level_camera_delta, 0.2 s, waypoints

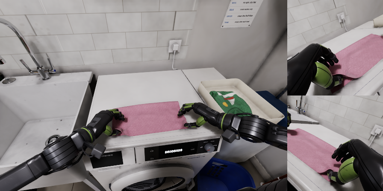R 173 434 330, -53 82 22, -39 -46 80, 33, tips 15 23 124, 21 71 125, 4 71 125, -12 72 122, -28 74 109. L -98 430 300, 44 82 37, -15 47 -87, 34, tips 15 -23 124, 21 -71 125, 4 -71 125, -13 -72 122, -28 -74 109. Base. Head -18 42. Camera 1318, 0 67 74, 100 0 0

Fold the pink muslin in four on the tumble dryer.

R501498497500500500501t500499500i500500500m500500500r500500500l500500500 L499498496500500500501t500501500i500500500m500500500r500500500l500500500 B500500500
